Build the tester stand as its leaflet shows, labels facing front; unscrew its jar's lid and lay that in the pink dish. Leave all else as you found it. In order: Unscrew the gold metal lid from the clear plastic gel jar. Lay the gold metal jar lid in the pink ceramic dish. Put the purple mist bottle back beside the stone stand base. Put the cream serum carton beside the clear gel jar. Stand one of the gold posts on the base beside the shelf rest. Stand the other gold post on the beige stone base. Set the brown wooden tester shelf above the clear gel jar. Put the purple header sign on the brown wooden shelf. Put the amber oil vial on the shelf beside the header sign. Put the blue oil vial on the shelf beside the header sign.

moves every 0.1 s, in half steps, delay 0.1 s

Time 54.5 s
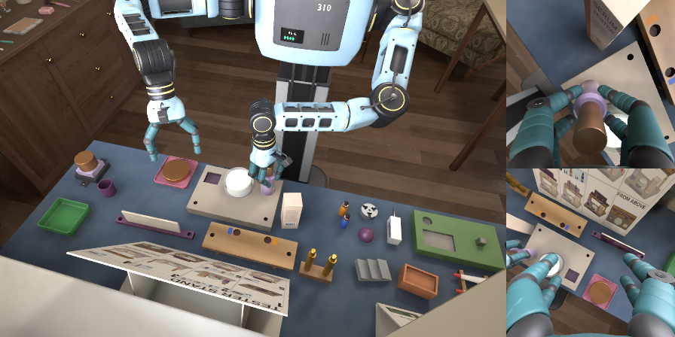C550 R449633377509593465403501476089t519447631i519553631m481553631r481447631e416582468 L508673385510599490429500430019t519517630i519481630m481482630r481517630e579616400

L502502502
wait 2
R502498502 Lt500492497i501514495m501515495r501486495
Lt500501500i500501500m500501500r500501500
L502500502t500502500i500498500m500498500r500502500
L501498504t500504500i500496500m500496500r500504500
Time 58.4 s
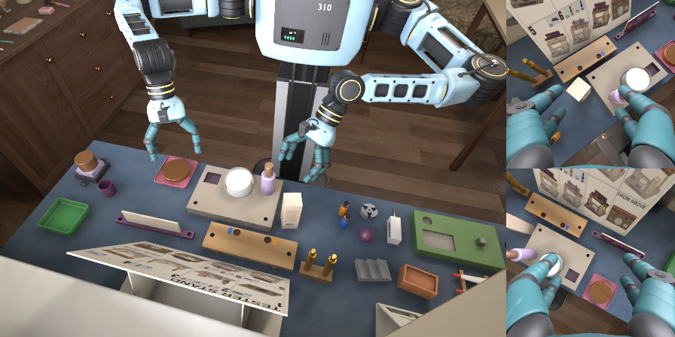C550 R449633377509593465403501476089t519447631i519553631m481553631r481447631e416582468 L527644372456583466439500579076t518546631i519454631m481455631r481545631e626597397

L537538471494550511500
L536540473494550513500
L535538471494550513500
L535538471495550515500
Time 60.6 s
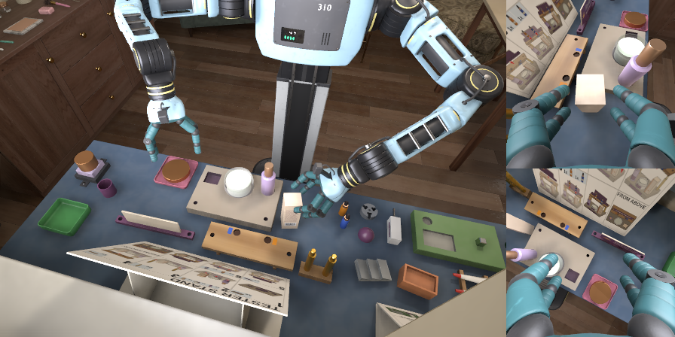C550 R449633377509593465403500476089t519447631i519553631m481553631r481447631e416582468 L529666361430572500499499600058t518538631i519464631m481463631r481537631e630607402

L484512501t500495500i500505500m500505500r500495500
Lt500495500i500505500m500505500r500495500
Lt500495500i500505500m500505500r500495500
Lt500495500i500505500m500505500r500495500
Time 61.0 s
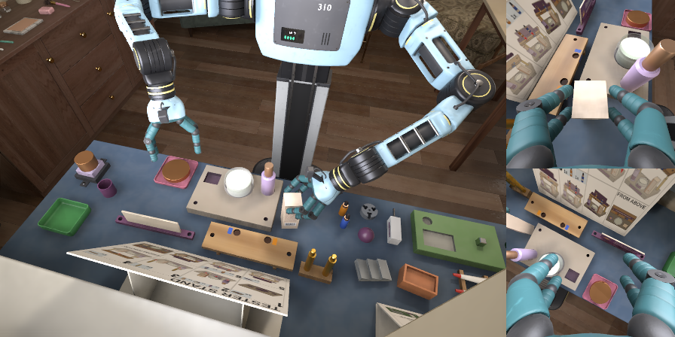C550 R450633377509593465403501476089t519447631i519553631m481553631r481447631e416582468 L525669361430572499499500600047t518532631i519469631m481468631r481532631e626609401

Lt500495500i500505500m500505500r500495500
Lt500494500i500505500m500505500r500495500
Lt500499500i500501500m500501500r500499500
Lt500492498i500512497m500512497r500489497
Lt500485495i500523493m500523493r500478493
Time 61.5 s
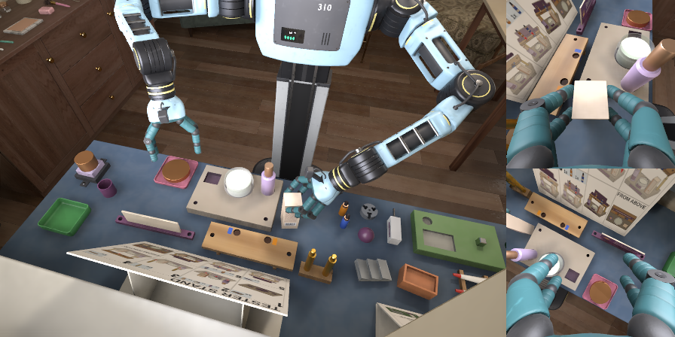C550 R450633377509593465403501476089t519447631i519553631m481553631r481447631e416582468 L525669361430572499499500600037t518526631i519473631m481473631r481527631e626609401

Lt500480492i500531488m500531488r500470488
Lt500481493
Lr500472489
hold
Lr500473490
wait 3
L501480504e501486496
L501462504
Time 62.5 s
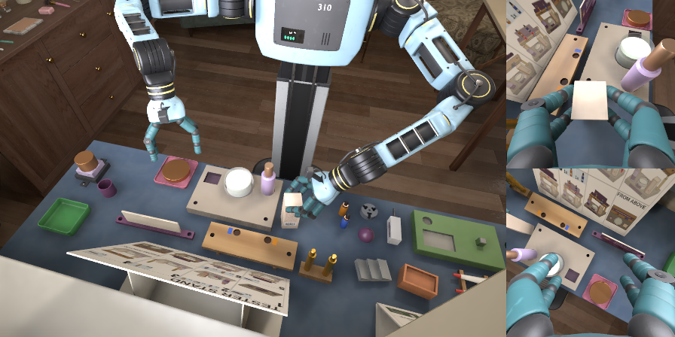C550 R450633377509593465403501476089t519447631i519553631m481553631r481447631e416582468 L525669361430572499499500600035t518525630i519474631m481474631r481525630e626609401

L499442506
L498428509
L494412513
L491398518500502500500
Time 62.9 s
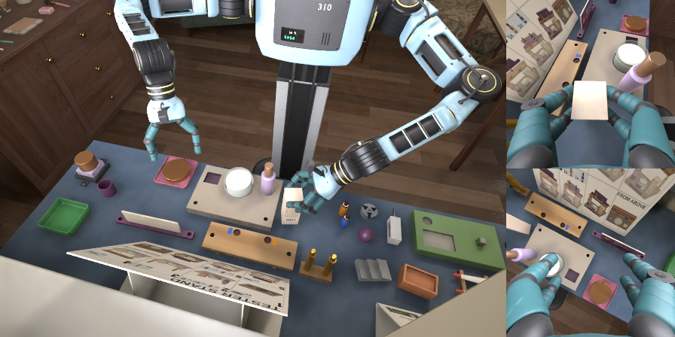C550 R450633377509593465403501476089t519447631i519553631m481553631r481447631e416582468 L525660362430572499498500600035t518525630i519474631m481474631r481525630e628604400

L490384522
L486372525
L482366532500502500500
L477368541500504500500e496446489
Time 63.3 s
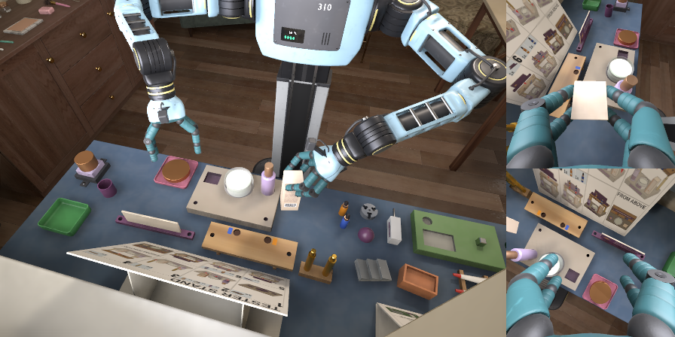C550 R450633377509593465403501476089t519447631i519553631m481553631r481447631e416582468 L523643365430572499499500600035t518525630i519474631m481474631r481525630e630597399

L468378557
L457392573500506500500
L446414592500508500500
L438436605500508502500
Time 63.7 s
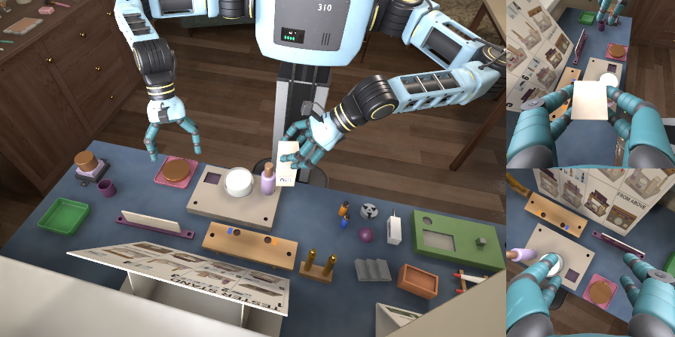C550 R450633377509593465403501476089t519447631i519553631m481553631r481447631e416582468 L518626371431572500500500600035t518525630i519474631m481474631r481525630e629591398

L434460614500508502500
L431478619500508502500
L429496619500508500500
L429512619500508500500
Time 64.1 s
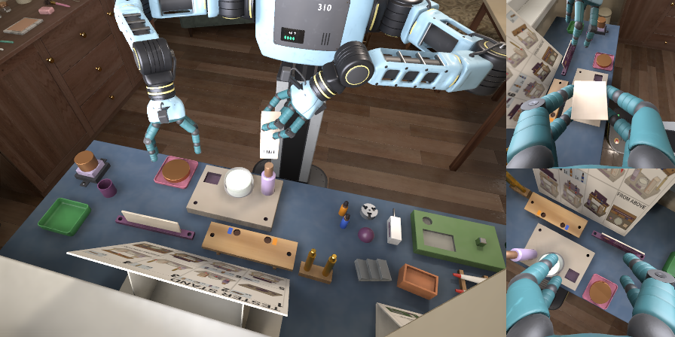C550 R449633377509593465403501476089t519447631i519553631m481553631r481447631e416582468 L508618388431572503504500600035t518525630i519474631m481474631r481525630e622586395

L432532617500508500500
Re501500496 L437550610500508502500e422510486
L448576593500508502500
L459592575t500483495i500530488m500530488
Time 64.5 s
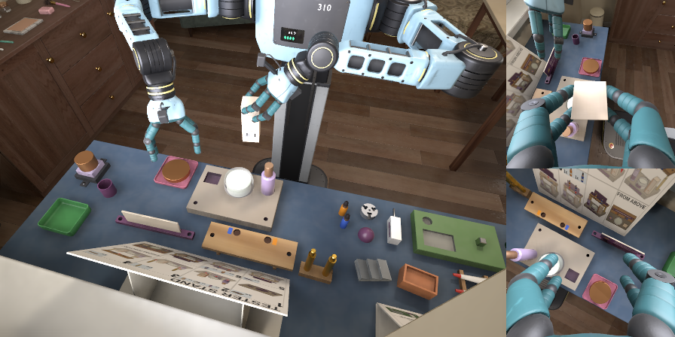C550 R449633377509593465403501476089t519447631i519553631m481553631r481447631e416582468 L496622405431572506508500600035t518525630i519474631m481474631r481525630e609586391

L472588554
L483572538500504502500
L492546522
hold
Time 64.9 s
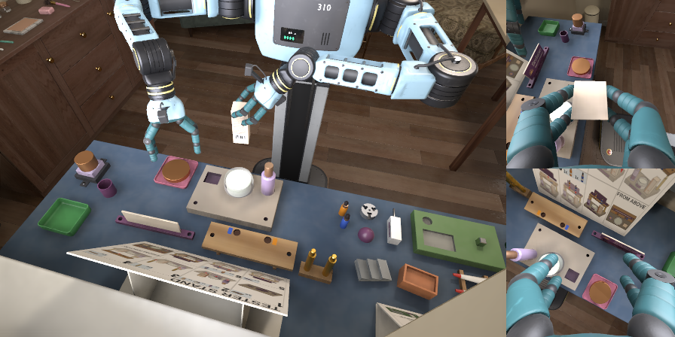C550 R449633377509593465403501476089t519447631i519553631m481553631r481447631e416582468 L489636415431572508512500599035t518525630i519474631m481474631r481525630e600593390

L503508506500500500500
hold
hold
hold
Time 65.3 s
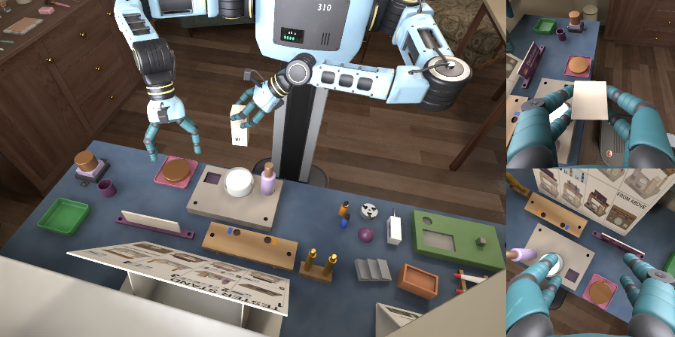C550 R449633377509593465403501476089t519447631i519553631m481553631r481447631e416582468 L489638416431572508512500599035t518525630i519474631m481474631r481525630e600594390

hold
L502498502
B503500500
B513500500
B526500500
B537500500
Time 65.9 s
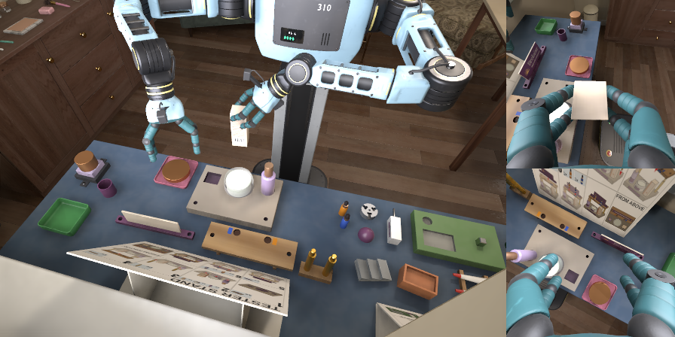C550 R449632375509593464403500477089t519447631i519553631m481553631r481447631e415582466 L488638414431572508512501599035t518525630i519474631m481474631r481525630e600594389

B543500501
B542500501
B536500500
B524500500
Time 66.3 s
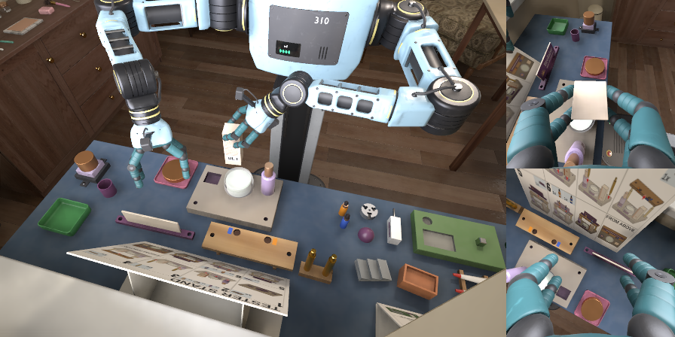C550 R445634356509593465403501476089t519447631i519553631m481553631r481447631e412582449 L484639395431572509512499599035t518525630i519474631m481474631r481525630e596594373

hold
hold
hold
hold
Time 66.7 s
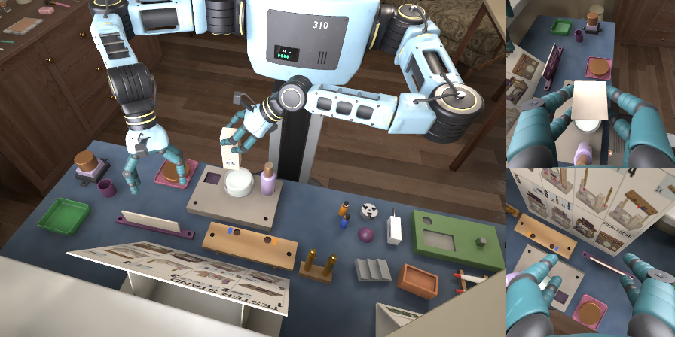C550 R444632354509593464403500476089t519447631i519553631m481553631r481447631e410582444 L483638393431572508512500599035t518525630i519474631m481474631r481525630e595594367

hold
hold
hold
hold
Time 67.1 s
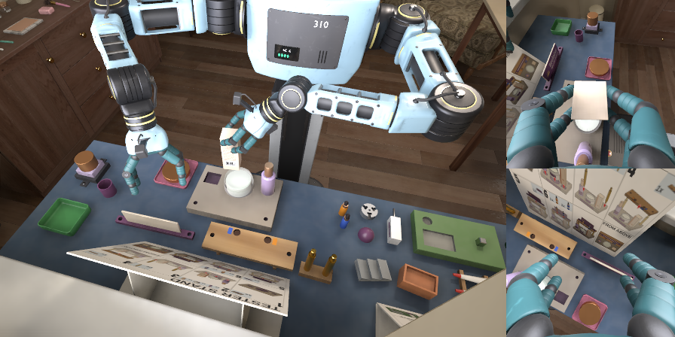C550 R444633353509593465403501476089t519447631i519553631m481553631r481447631e410582444 L483638392431572508512500599035t518525630i519474631m481474631r481525630e595594367

L501498506
L489508506500502500500
R502500500 L473520509500506502500
L448540516500512502500
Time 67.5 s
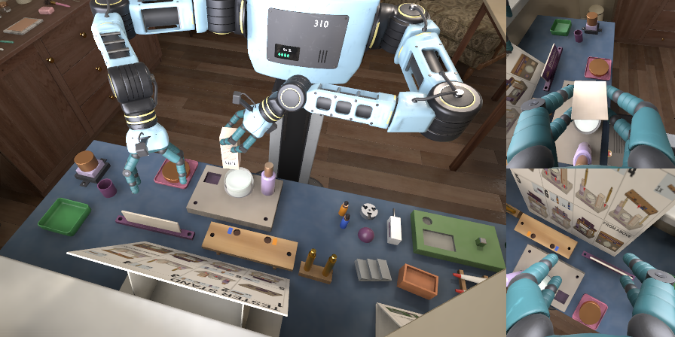C550 R444633354509593465403501476089t519447631i519553631m481553631r481447631e410582444 L482639393431572508512500599035t518525630i519474631m481474631r481525630e594594367

L427554524501516504500
L422562527499518504500
L430564526499516504500
L451560519
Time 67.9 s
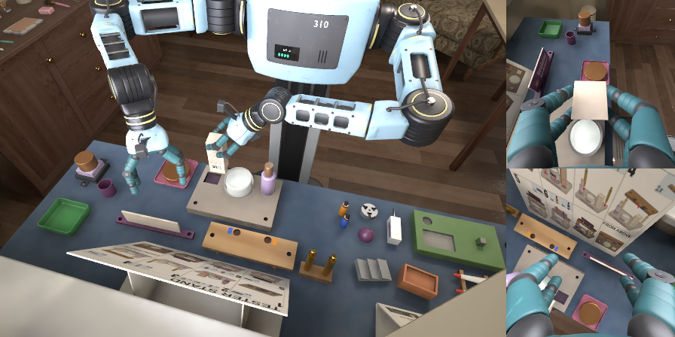C550 R444633353509593465403501476089t519447631i519553631m481553631r481447631e410582444 L470648396431571515521500598035t518525630i519474631m481474631r481525630e581600369

L470558514499506504500
L485554509
L494548503500502502500
L499534504
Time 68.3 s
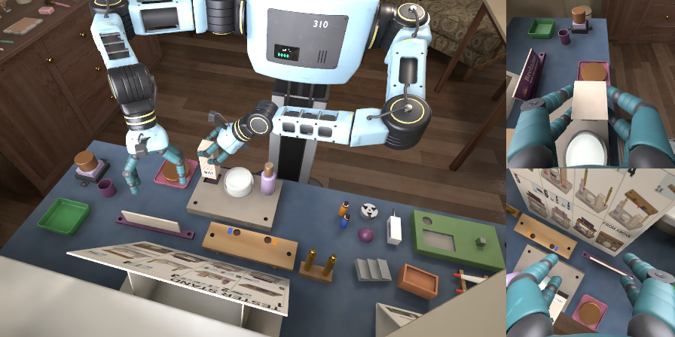C550 R444633353509593465403501476089t519447631i519553631m481553631r481447631e410582444 L466657397431570517524500597035t518525630i519474631m481474631r481525630e577604370

hold
Lt500484495i500531487m500530487
L504500501
hold
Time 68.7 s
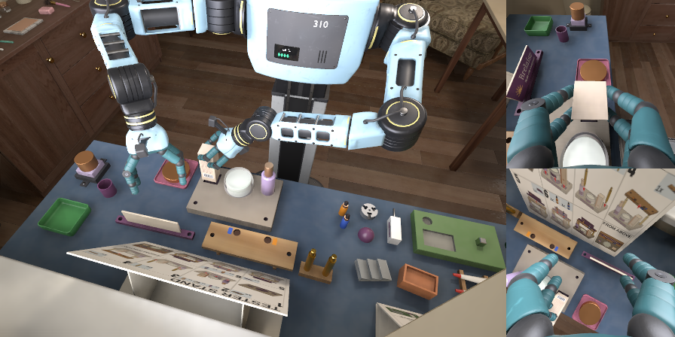C550 R444633353509593465403501476089t519447631i519553631m481553631r481447631e410582444 L465660398431570517525500597035t518525630i519474631m481474631r481525630e577606371

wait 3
L502500500
L502502498498498500500
L502504498
L502504498
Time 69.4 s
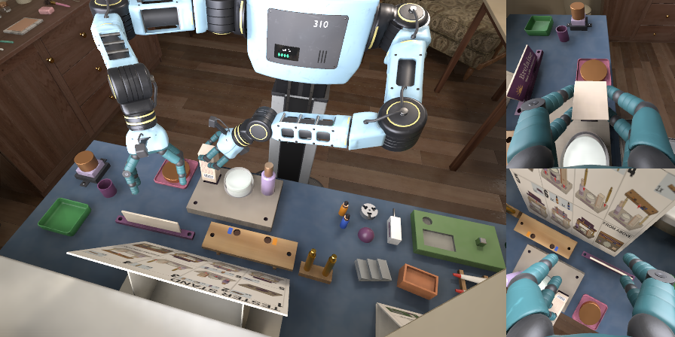C550 R444633353509593465403501476089t519447631i519553631m481553631r481447631e410582444 L465660397430570517524501597035t518525630i519474631m481474631r481525631e577606371

L502504500
hold
L502504502
L502504502
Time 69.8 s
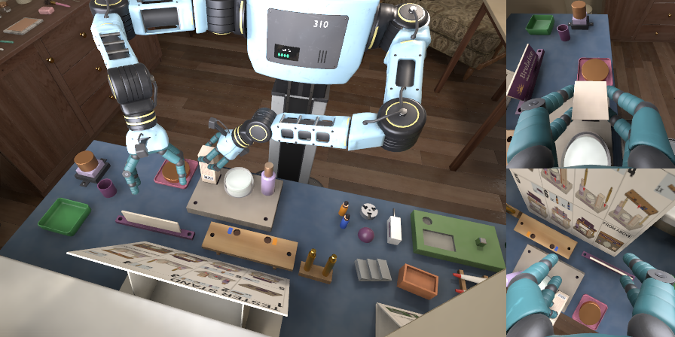C550 R444633353509593465403501476089t519447631i519553631m481553631r481447631e410582444 L465661397430570516524501597035t518525630i519474631m481474631r481525631e577607371

L502506502
L502508502
L502512502
L502516502
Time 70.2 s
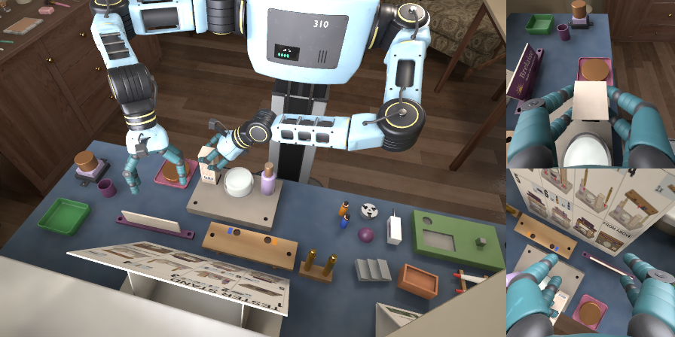C550 R444633353509593465403501476089t519447631i519553631m481553631r481447631e410582444 L465662397430570516524501597035t518525630i519474631m481474631r481525631e577607371

L502498502
hold
hold
hold
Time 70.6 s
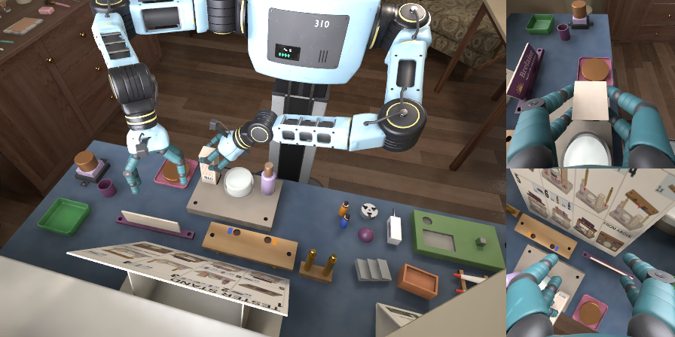C550 R444633353509593465403501476089t519447631i519553631m481553631r481447631e410582444 L465662397430570516524501597035t518525630i519474630m481474631r481525631e577607371

L503498504
hold
hold
L502494502
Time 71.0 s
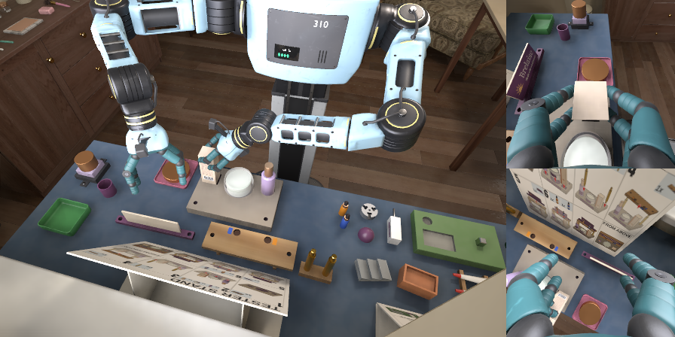C550 R444633353509593465403501476089t519447631i519553631m481553631r481447631e410582444 L465662397430570516524501597035t518525630i519474630m481474631r481525631e577607371

L503492504498502500500
L505490503497504496500
hold
hold
